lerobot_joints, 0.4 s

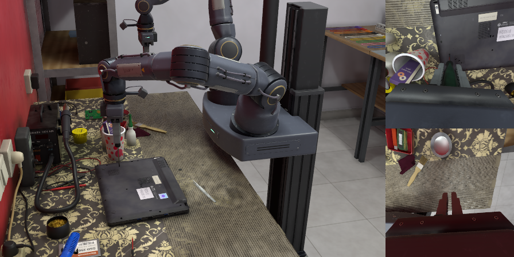R joints 0 3 -23 111 -20 59 -13, 341 -378 233, 0 0 -100, 0 -100 0, 8. L joints 22 60 56 90 -68 77 -133, 509 114 126, 0 0 -100, 13 99 0, 26. Torso joints 498. Base. Camera 588 1452 747, -22 -89 -41, -97 23 1
{"right_j1.pos": -0.2, "right_j2.pos": 3.0, "right_j3.pos": -22.8, "right_j4.pos": 111.4, "right_j5.pos": -20.0, "right_j6.pos": 59.5, "right_j7.pos": -13.4, "right_grip.pos": 7, "left_j1.pos": 21.9, "left_j2.pos": 59.7, "left_j3.pos": 56.1, "left_j4.pos": 90.4, "left_j5.pos": -68.5, "left_j6.pos": 76.9, "left_j7.pos": -133.0, "left_grip.pos": 24, "t1.pos": 497.8, "forward.pos": 0.0, "left.pos": 0.0, "turn_left.pos": 0.0}

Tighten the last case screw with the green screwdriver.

{"right_j1.pos": -0.3, "right_j2.pos": 3.0, "right_j3.pos": -22.8, "right_j4.pos": 111.4, "right_j5.pos": -20.0, "right_j6.pos": 59.5, "right_j7.pos": -13.4, "right_grip.pos": 8, "left_j1.pos": 22.7, "left_j2.pos": 60.9, "left_j3.pos": 57.4, "left_j4.pos": 90.5, "left_j5.pos": -70.0, "left_j6.pos": 77.6, "left_j7.pos": -155.4, "left_grip.pos": 0, "t1.pos": 497.6, "forward.pos": -0.1, "left.pos": 0.0, "turn_left.pos": 0.0}
